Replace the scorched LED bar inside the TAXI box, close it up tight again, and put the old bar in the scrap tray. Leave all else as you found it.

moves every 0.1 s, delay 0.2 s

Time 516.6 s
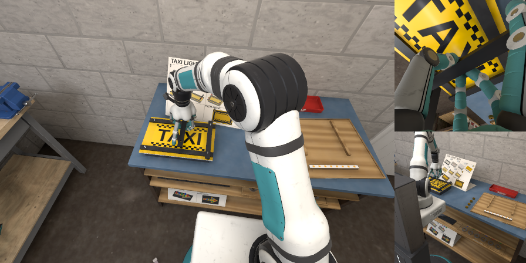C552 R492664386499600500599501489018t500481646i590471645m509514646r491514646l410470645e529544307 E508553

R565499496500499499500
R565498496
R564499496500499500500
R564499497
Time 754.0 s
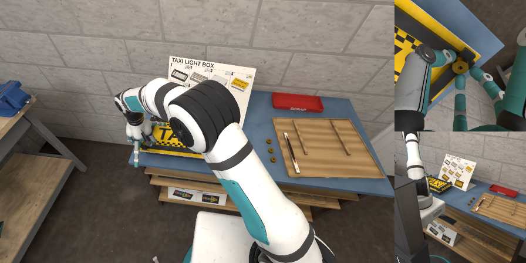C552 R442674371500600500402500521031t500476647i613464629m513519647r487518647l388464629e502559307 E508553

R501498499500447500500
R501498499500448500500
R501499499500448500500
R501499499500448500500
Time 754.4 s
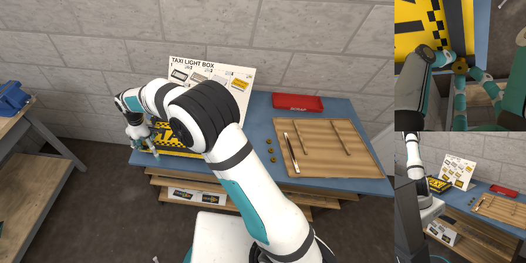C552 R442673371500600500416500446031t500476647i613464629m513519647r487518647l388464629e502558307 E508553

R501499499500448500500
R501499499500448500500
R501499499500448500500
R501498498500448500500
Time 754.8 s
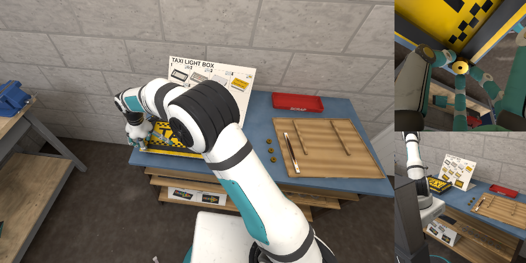C552 R442674371500600500477500403031t500476647i613464629m513519647r487518647l388464629e502559307 E508553

R501498498500461500500
R501499499500482501500
hold
hold
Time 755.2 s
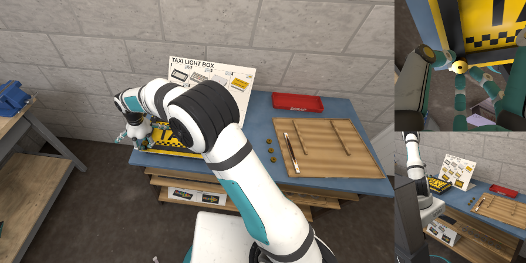C552 R442673371501600500539499408031t500476647i613464629m513519647r487518647l388464629e502559307 E508553

Rm500499500
Rt500504500m498497500r502497500
R501499499501501500500t500505500m497496500r503496500
R501499499501502500500t500505500m497496500r503496500
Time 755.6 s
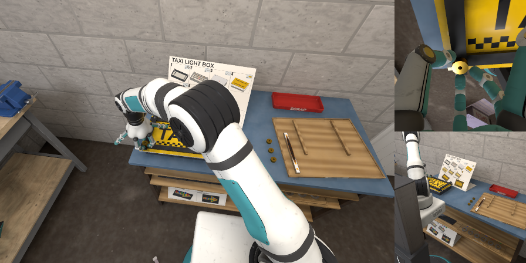C552 R442674371500600500540500408029t500477647i613464629m513518647r487518647l388464629e502558307 E508553

R500498499500504500500t500505500m497495500r503495500
R501499499500510500500t500503498m499498498r502497498
R501499499500518500500t500509495i497500502m495493495r505492495l503501503
R501499499500533500500t500515491i494501505m491489492r508488491l506502505
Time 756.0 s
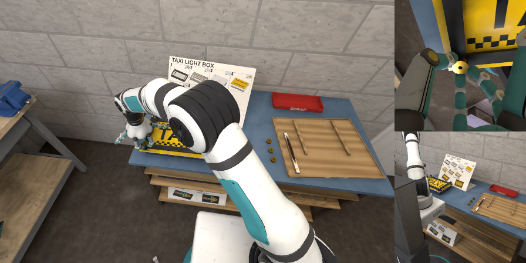C552 R442674371500600500533500405022t500481647i613464629m511515647r489516648l388464629e502558307 E508553

R501499499500546500500t500517490i494502505m490488492r509487491l506502505
R501498499500552500500i494502505l506502505
R501498499500554500500i494502505l506502505
R501498499501554500500i494502505l506502504
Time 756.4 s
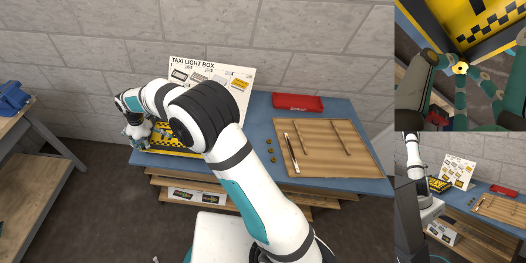C552 R442674371500600500473500404020t500482646i607465634m510515646r490515646l394466635e502559307 E508553

R501498499501553500500i494502504l506502504
R501498499500553500500i494502504l507502504
R501498499500554500500r508487492l507502504
R501498499500554500500i495502503l507502504
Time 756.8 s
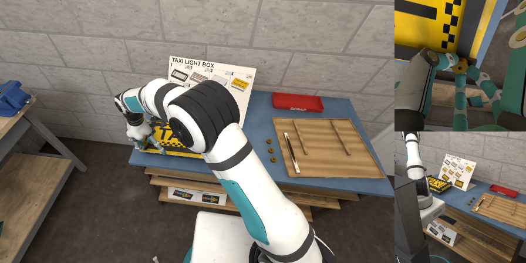C552 R442674371500600500412500452020t500482646i599468640m510515646r490515646l401468640e502559307 E508553

R501498499500554500500l507502504
R501498499500554500500
R501498499501553500500i497501502
R501498499501553500500
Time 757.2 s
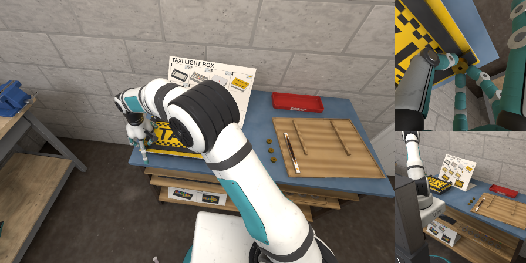C552 R442674371501600500404501529020t500482646i595469643m511514646r490515646l409470645e502559307 E508553

R501498498500554500500
R501498498500554501500
R501498499500554501500i501500499
R501498499500554500500t500513493m489493493r505487493
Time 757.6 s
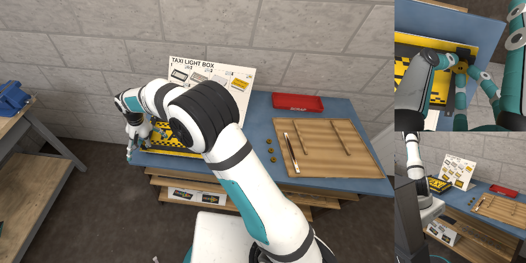C552 R442674371500600500454500589020t500482646i592470644m512513646r491516646l410471645e502558307 E508553

R501498499500554500500t500514492i500500499m487493493r504484492
R501498499501554500500t500513493i498500501m487495494r502485493
R502498499501554500500t500514492i497501501m486494493r503483492
R502498499500554500500t501515491i497501501m485494492
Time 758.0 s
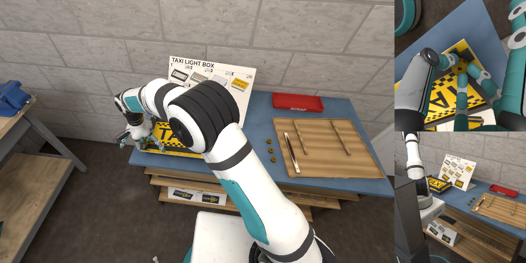C552 R442674371500600500531500595020t500482646i592470644m513512646r492517646l410471645e502559307 E508553

R503499498500554500500t501515491m488494493r502482491
R503499497500554500500t501515491m488495494r500480491
R503499496500552500500t501515491r498479491
R502502495499539500500t500510494m496494496r503487493
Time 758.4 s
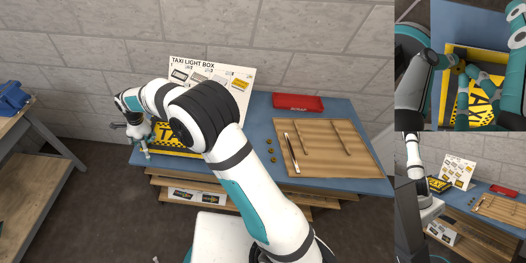C552 R442673372500600501589500545014t500486644i589471645m507510643r494517646l411471645e503558307 E508553

R501503496499526500500
R500503497500519500500t500511493m494493495r503488494
R500503498500518500500
R500504498500518500500
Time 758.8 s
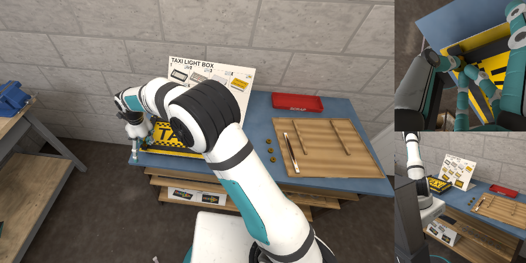C552 R442673372500600501600500501013t500486644i589471645m511509644r497515644l411471645e502558307 E508553

R500504498499518500500
R500504497499517500500
R500503497500517500500
R500503497500518500500
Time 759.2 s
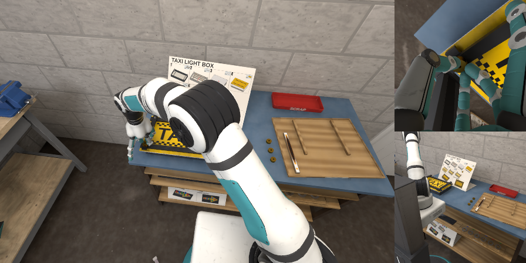C552 R442673372500600500597500476013t500487643i589471645m512508644r499516644l411471645e502559307 E508553

R500503497500518500500
R500503497500518500500
R500503497500517500500
R500503496499512500500
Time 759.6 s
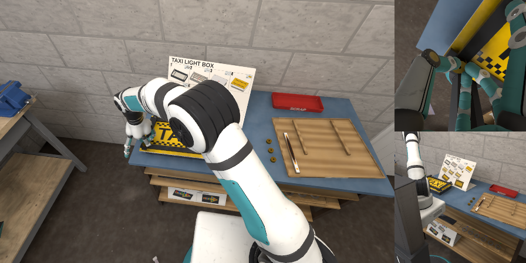C552 R442673372501600501587500451013t500488643i589471645m513506643r501517643l411471645e502558307 E508553

R500503496
hold
hold
R501499499500500500500
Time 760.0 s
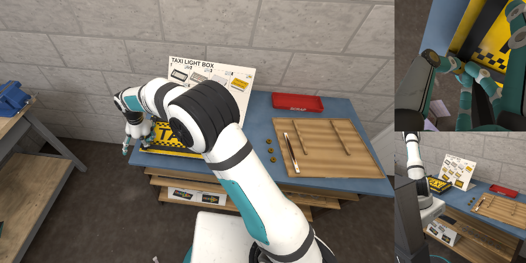C552 R442673372501600500582500442013t500488642i589471645m514506643r502517643l411471645e502559307 E508553

hold
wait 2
R501499499
hold
hold
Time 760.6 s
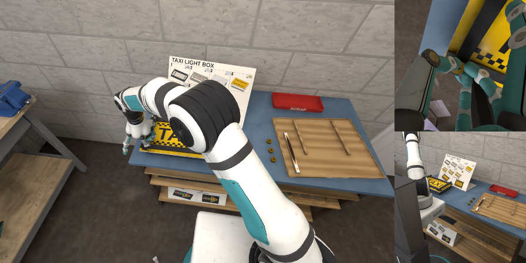C552 R442673372501600500581499442012t500488642i589471645m512505643r501517643l411471645e502558307 E508553

R500499498
Rt500509495m493496496r501489495
R500501496t500504497i505498498m496500498r499492497l495499497
R499502495t500494501i512496493m502508501r493500500l487496492
R499503495t500486504i517494490m506514504r489507503l479493485
Rt500485505i515495489m506514505r487509504l482494487
Rt500486504i512496490m503510503r488508503
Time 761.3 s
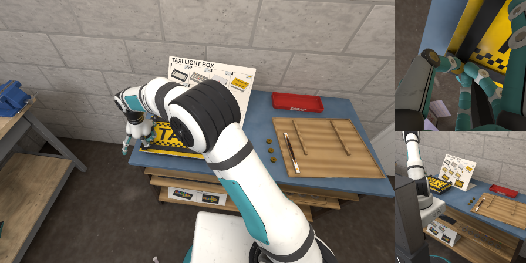C552 R442673372501600501581500442015t500486642i597469641m512509643r499517643l402468641e502558307 E508553

Rt500496501i505499496r491501501
Rr495498500
R501498499t500502500i504499496r499498500l499500499
R501492498i503499497
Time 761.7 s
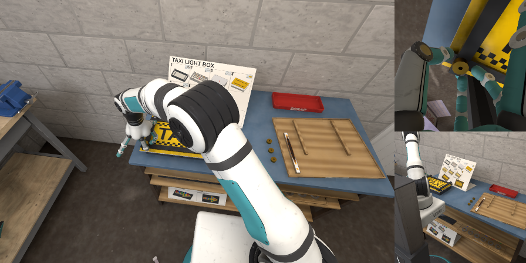C552 R442674371501600500581500442040t500471647i609465633m516521647r484523647l388463630e502559307 E508553

R504485499500499501500
R517481500500498501500
R532482502500496500500
R547487504500494500500
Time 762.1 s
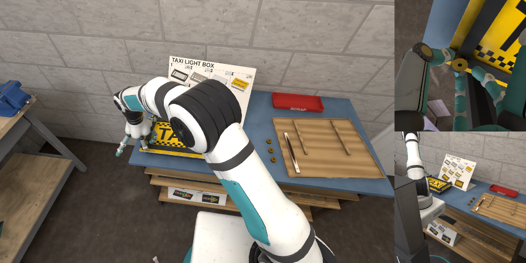C552 R443670371500600500582500443038t500473647i612464629m516521647r484522647l387463629e505555306 E508553

R557494504500494500500
R562498505500494500500
R563498505500493499500
R563498505500493499500
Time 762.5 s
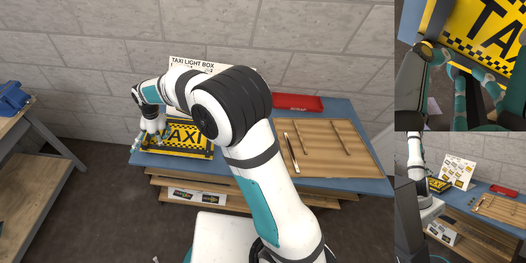C552 R464666373500600500586501450038t500473647i613464629m516521647r484522647l387463629e517546303 E508553

R562499505500493500500
R562499505500494500500
R562499505500494499500
R562499504500493499500
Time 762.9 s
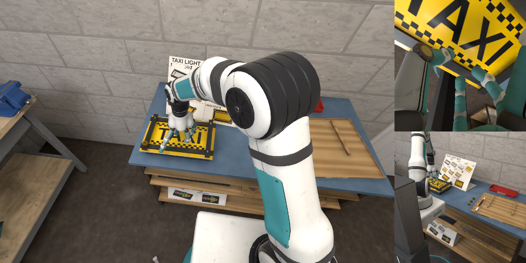C552 R490666375499600500591501459038t500473647i613464629m516521647r484522647l387463629e528541302 E508553

R562499504500493499500
R563499505500494499500
R563499505500494499500
R562499505500493499500
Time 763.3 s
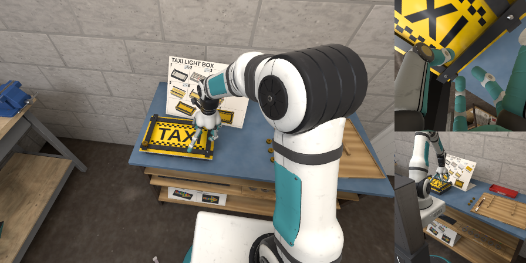C552 R517666378500600500595500468038t500473647i613464629m516521647r484522647l387463629e539538301 E508553

R562499505500493500500
R562499505500494500500
R562499505500494499500
R562499505501493499500
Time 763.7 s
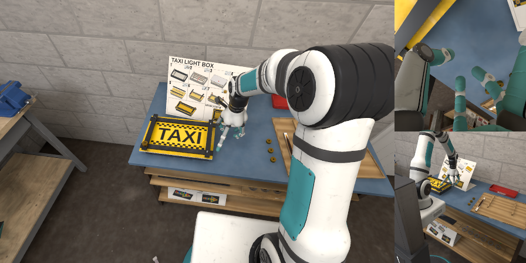C552 R543666380499600500597501478038t500473647i613464629m516521647r484522647l387463629e548538302 E508553

R561500505501493499500
R557507504500494499500
R552514504500494499500
R544522503500494499500
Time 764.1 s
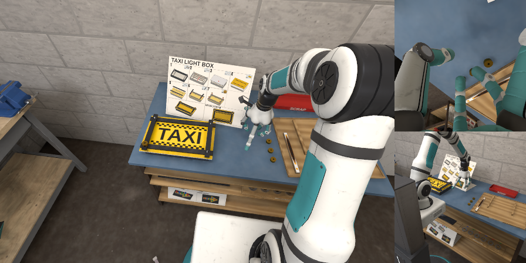C552 R569666382500600501599501487038t500473647i613464629m516521647r484522647l387463629e558540304 E508553

R535526502500495499500
R523523501500497499500
R514516501501498500500
R507507500
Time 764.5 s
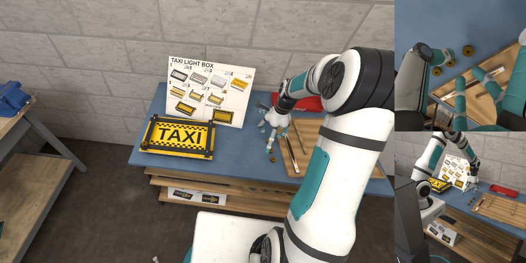C552 R586676384500600500600500495038t500473647i613464629m516521647r484522647l387463629e565546311 E508553

hold
R500499499
hold
hold
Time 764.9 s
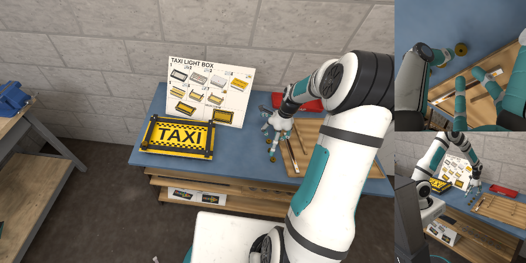C552 R589679384500600501600500497038t500473647i613464629m516521647r484522647l387463629e566547312 E508553

hold
R500500499
R499500499
R499500499
hold
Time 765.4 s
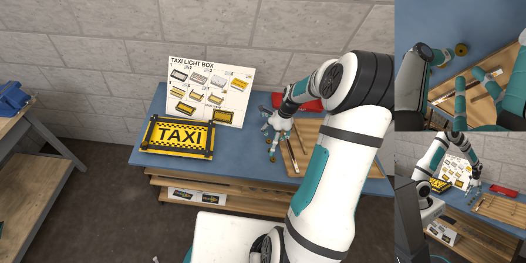C552 R589679384500600501600500496038t500473647i613464629m516521647r484522647l387463629e566547312 E508553

hold
R501507500
R500514501500499500500
R500520501499499500500
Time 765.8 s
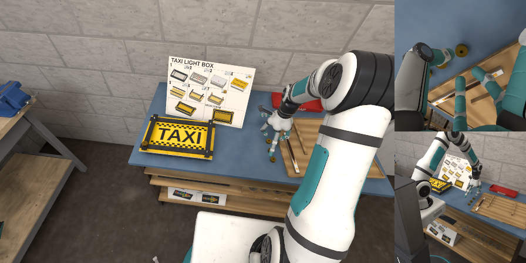C552 R589681384500600501600500496038t500473647i613464629m516521647r484522647l387463629e566548313 E508553

R500521501
R500518500
R500512500
R501508499
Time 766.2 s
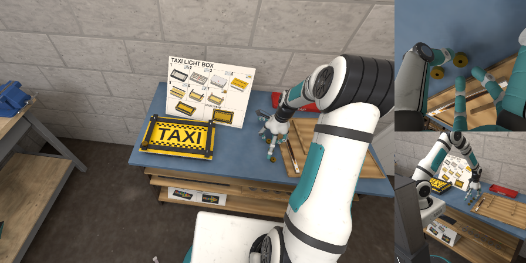C552 R588689385500600499600500497038t500473647i613464629m516521647r484522647l387463629e568553317 E508553

R501507499
R500504499
R500501499
hold
